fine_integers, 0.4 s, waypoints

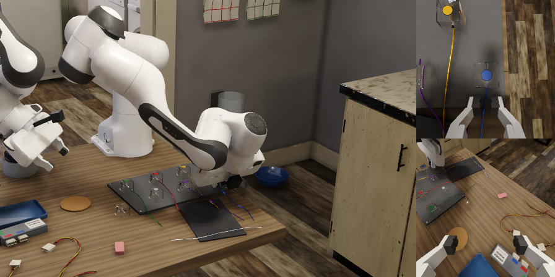R 345 -66 1072, 61 47 -64, 62 -79 1, 80. L 460 395 911, -52 8 -85, 15 99 0, 14. Camera 1770 -832 1823, -68 61 -40, 65 76 4
34474,-6556,107207,-24811,-8579,-11606,8000,46015,39470,91069,-1950,-25785,-556,1400

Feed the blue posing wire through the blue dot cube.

34480,-6560,107208,-24811,-8577,-11606,8000,46294,39403,91048,-1962,-25801,-553,1400
